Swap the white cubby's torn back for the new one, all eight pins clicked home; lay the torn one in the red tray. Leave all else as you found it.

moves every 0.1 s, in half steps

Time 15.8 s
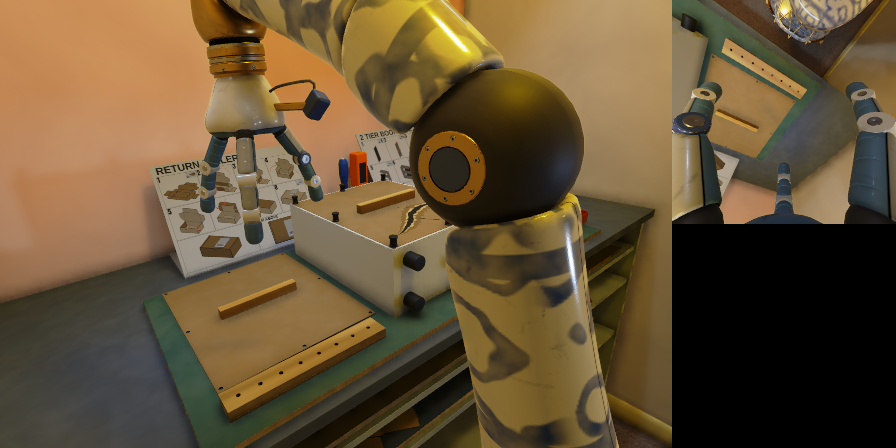C521 R473534357500600500420500440142t500418647i571541647m429541647e522512306

hold
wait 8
R500500500500496500500
R500504500500474500500t500506500i495497500m505497500
R500508500500446500500t500512500i490494500m510494500
R500512500500424500500t500511500i490494500m510494500
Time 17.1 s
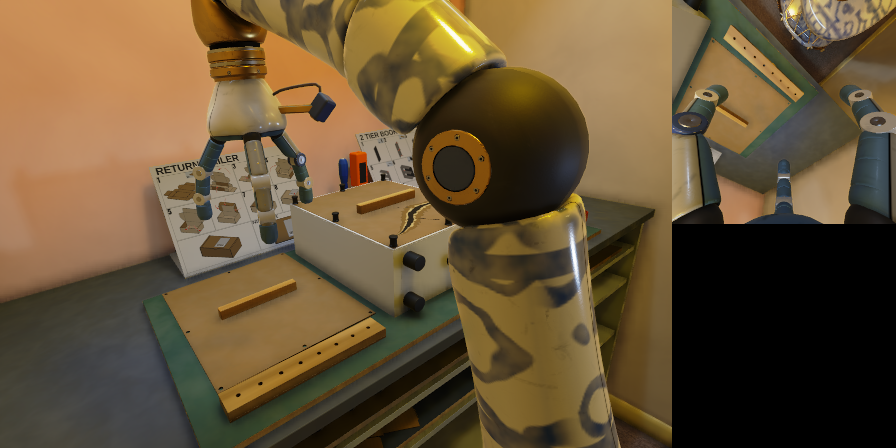C521 R473535357500600500438500421130t500427647i563536647m437536647e523512306

R500514500500412500500t500509499i491495499m509495499
R500512500500416500500t500506500i491495500m509495500
R500508500500430500500t500505500i490495500m510495500
R500502500500460500500t500506500i490494500m510494500
Rt500507500i490494500m510494500
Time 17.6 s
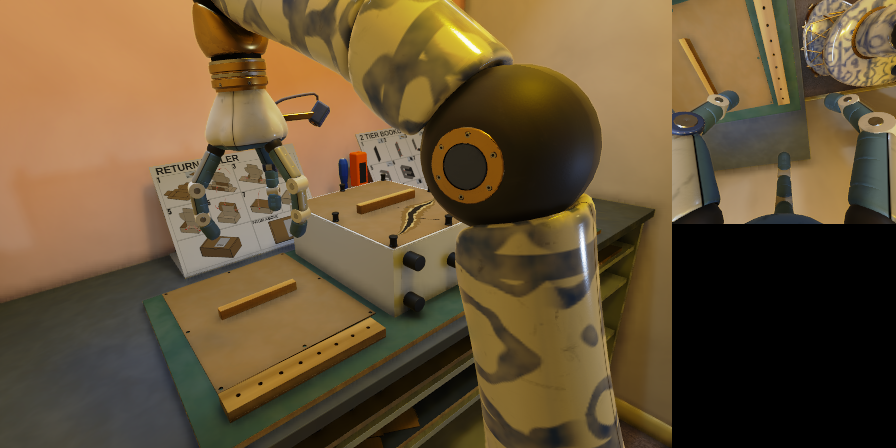C521 R473538357500600500491500400101t500438647i549528647m451528647e524512305

Rt500508500i490494500m510494500
Rt500508500i490494500m510494500
Rt500508500i490494500m510494500
Rt500508500i490494500m510494500
Rt500508500i489494500m511494500
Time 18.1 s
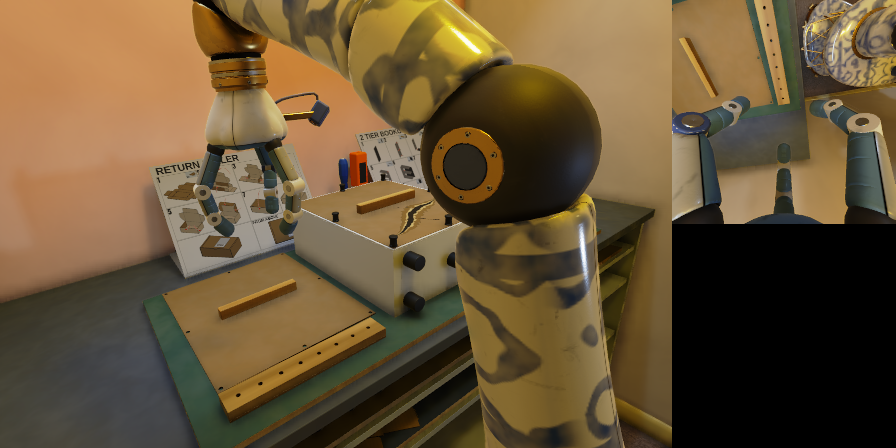C521 R473538357500600500491500400070t500450647i534520647m466520647e524512305

Rt500511500i489494500m511494500
Rt500512500i489494500m511494500
R502502499t500512500i495497500m505497500
Rt500512500i495497500m505497500
R500500500t500513500e505488496
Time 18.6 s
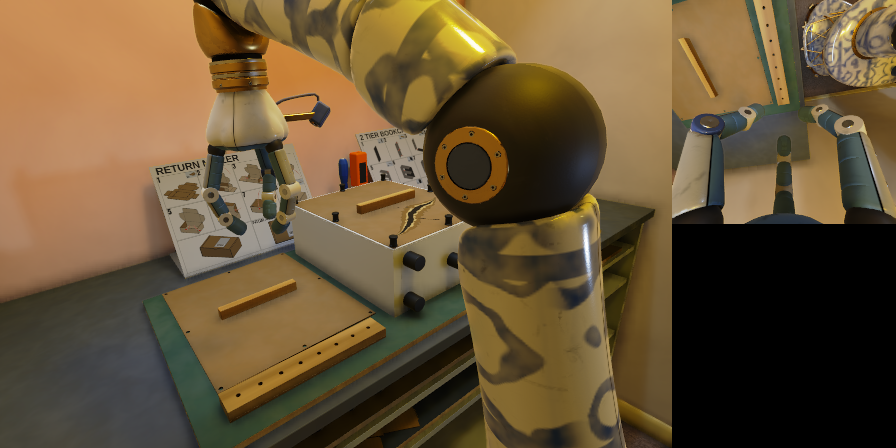C521 R473538356500600500491500400040t500468647i523513647m477513647e524512305

Rt500503499i493496498m507496498e506482495
Rt500511495i483490492m517490492e506478492
Rt500502499i498499499m502499499e508478491
Rt500510498i493496497m507496497e509474492
R501500502t500498503i509505504m491505504e511472491
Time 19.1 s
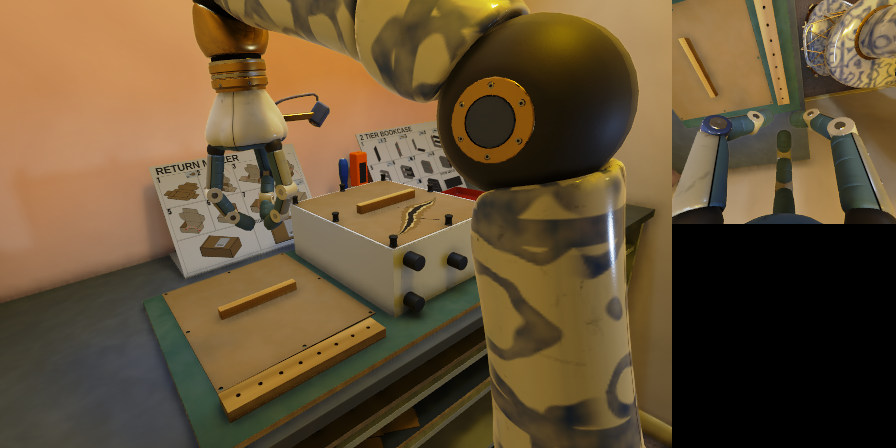C521 R473538356500600500491500400020t500477645i514508644m486508644e526506303

Rt500498502e511468491
Re511466491
Ri504502501m496502501e511462491
Re511460491
R500500500e511458491
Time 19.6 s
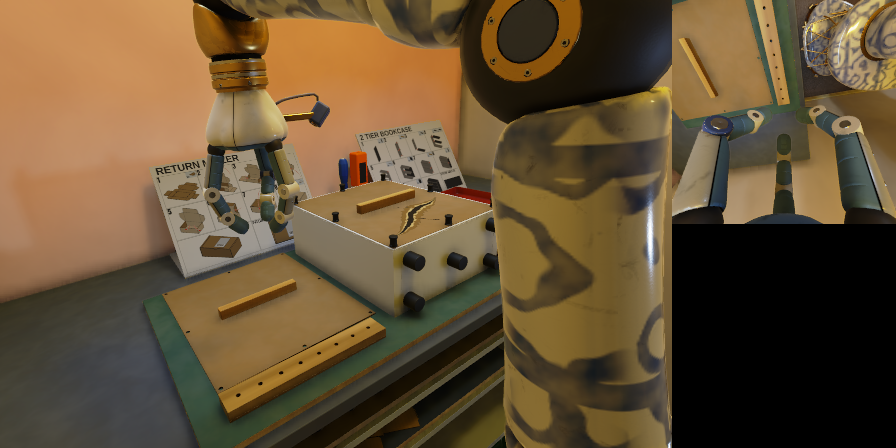C521 R473538357500600500491500400033t500476647i521512647m479512647e528497301

Re509456492
Re508456494
Re508456494
Re506456495
Re506456495
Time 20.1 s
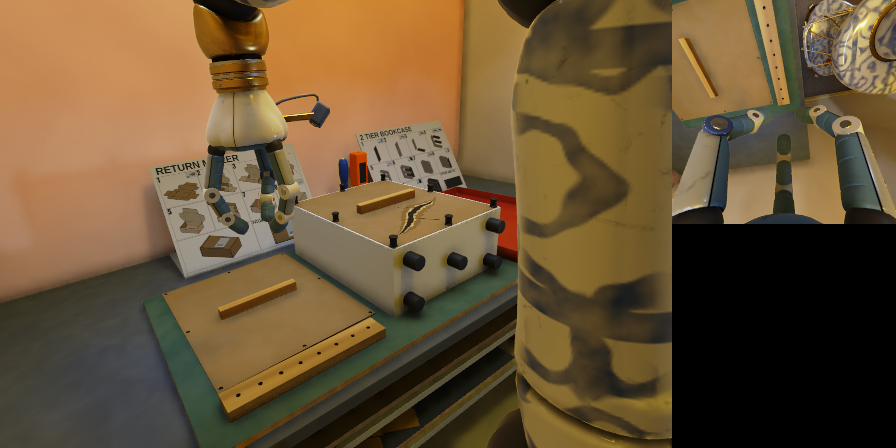C521 R473538357500600500491500400033t500476647i521512647m479512647e530485299

Re505456496
Re503456497
Re502456499
Re502456499
Re500456500
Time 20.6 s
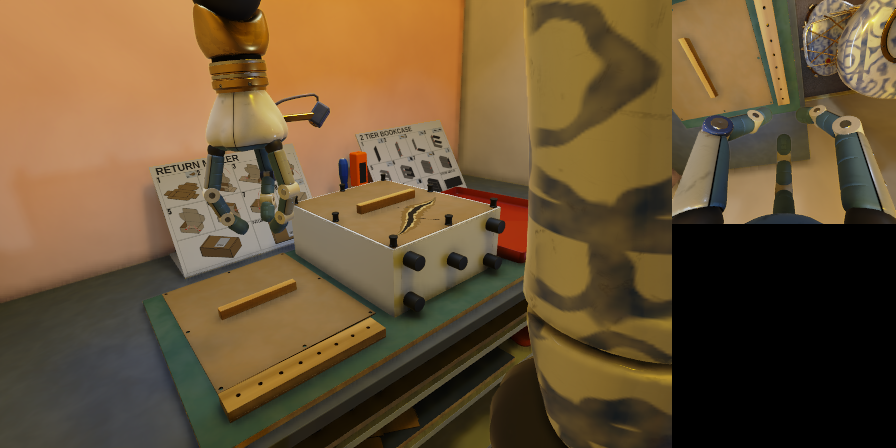C521 R473538357500600500491500400033t500476647i521512647m479512647e531474299

Re500456500
Re498458501
Re497458503
Re497458503
Re497458503
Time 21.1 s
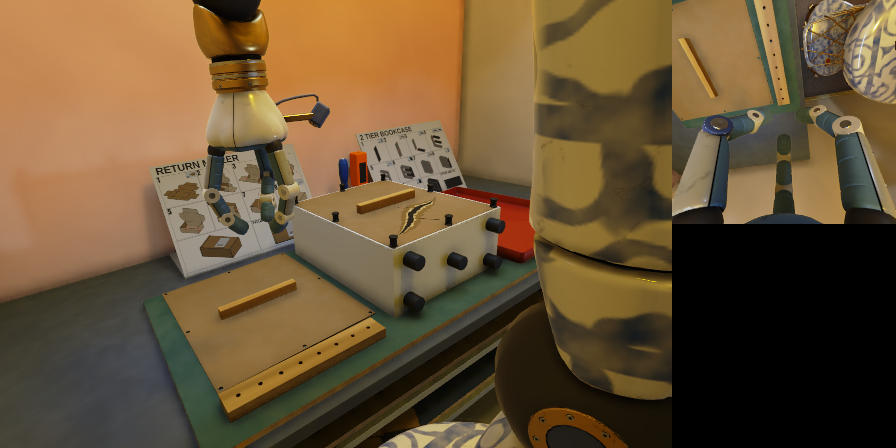C521 R473538357500600500491500400033t500476647i521512647m479512647e530462300

R500498500e495458504
Re494458505
Re495464504
Re495472504
Re497478503
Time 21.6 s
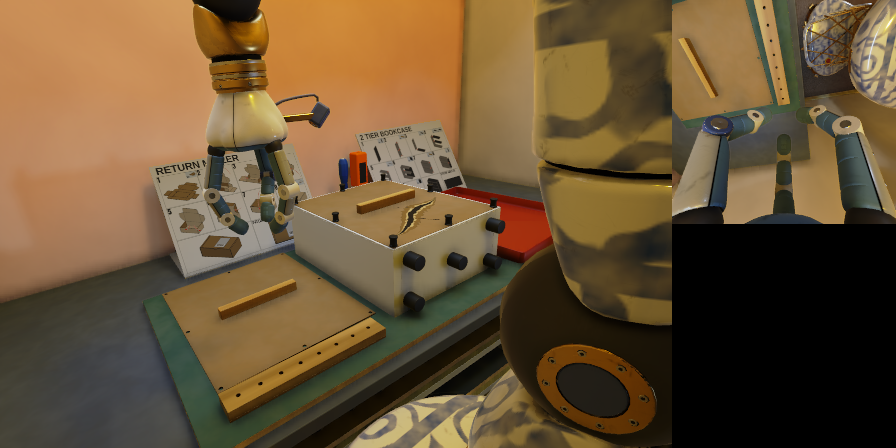C521 R473538357500600500490500400033t500476647i521512647m479512647e528453301

Re497482503
R500498500e498484501
Re498488501
hold
hold
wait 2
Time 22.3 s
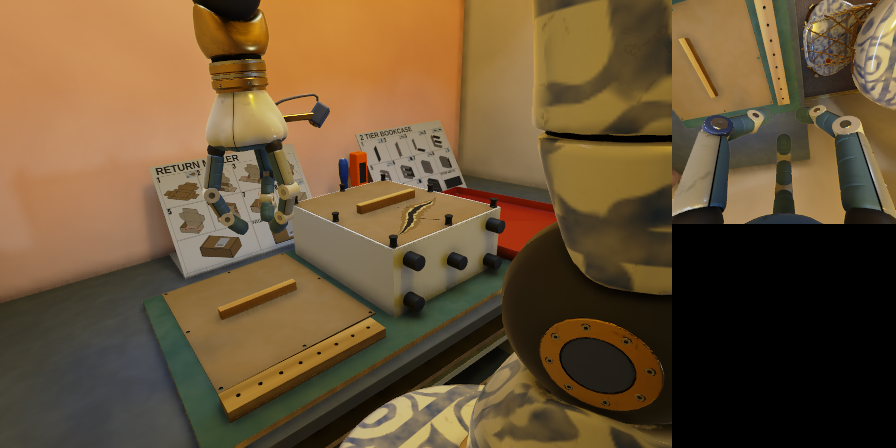C521 R473538357500600500490500400033t500476647i521512647m479512647e527449302

B501498500
B503492500
R501498502 B507483500
B511472500
B514463500
